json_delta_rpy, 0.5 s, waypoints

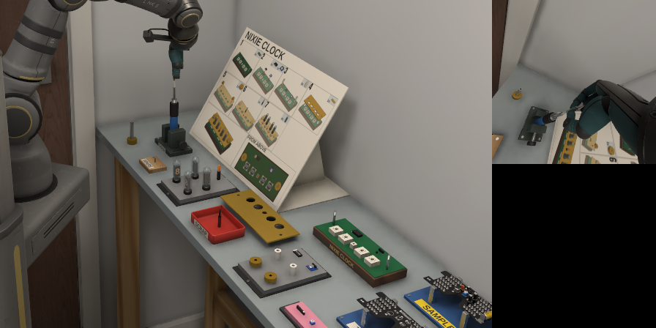R 467 -185 980, -6 -2 -100, 94 34 -6, 0, tips 15 30 90, 16 45 92, 6 37 56. Camera -1170 -741 1659, 87 20 -46, 25 -97 6

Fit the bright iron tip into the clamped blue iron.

{"arm": {"position": {"x": 0.4, "y": 0.0, "z": -4.1}, "rotation": {"roll": 1.5, "pitch": -4.0, "yaw": -0.1}, "thumb": {"thumb_x": 0.5, "thumb_y": 2.7, "thumb_z": -1.1}, "index": {"index_x": -0.1, "index_y": -2.9, "index_z": -1.3}, "middle": {"middle_x": -0.1, "middle_y": -0.1, "middle_z": 0.5}}}
